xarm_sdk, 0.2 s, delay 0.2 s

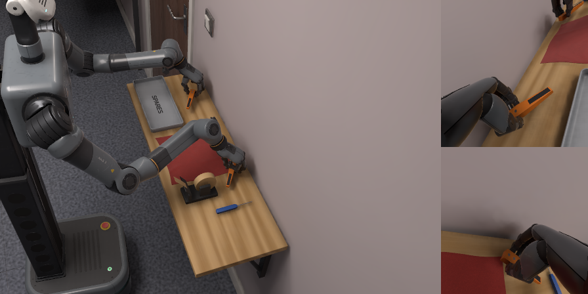R 669 -137 900, 0 0 -100, 89 -45 0, 18, tips 17 28 123, 25 63 125, 6 63 125, -13 41 60. L 603 297 906, 0 0 -100, -91 41 0, 18, tips 17 -28 123, 25 -63 125, 6 -63 125, -13 -40 60. Base. Camera 254 -1188 2254, 22 63 -74, 97 -24 7
right.set_servo_cartesian([668.9, -137.1, 899.7, 179.9, -0.2, 63.1])
right.set_gripper_position(160)
right.move_thumb(17.1, 28.2, 123.4)
right.move_index(24.9, 62.7, 124.5)
right.move_middle(5.6, 62.9, 124.8)
right.move_ring(-13.3, 40.6, 60.0)
left.set_servo_cartesian([603.3, 297.0, 905.9, 179.9, 0.2, -114.3])
left.set_gripper_position(161)
left.move_thumb(17.1, -28.0, 123.4)
left.move_index(24.9, -62.7, 125.0)
left.move_middle(5.6, -62.7, 124.7)
left.move_ring(-13.3, -40.4, 59.9)
base.move(0.0, 0.0, 0.0)

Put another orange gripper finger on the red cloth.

right.set_servo_cartesian([621.0, -53.7, 907.7, 180.0, 0.0, 77.6])
right.set_gripper_position(31)
right.move_thumb(18.0, 40.0, 120.5)
right.move_index(24.0, 56.1, 122.6)
right.move_middle(5.6, 56.4, 122.7)
right.move_ring(-13.4, 42.4, 56.3)
left.set_servo_cartesian([590.0, 275.5, 926.0, 180.0, 0.1, -98.0])
left.set_gripper_position(34)
left.move_thumb(18.1, -38.9, 120.6)
left.move_index(24.0, -56.3, 123.6)
left.move_middle(5.6, -57.2, 122.7)
left.move_ring(-13.2, -41.3, 57.4)
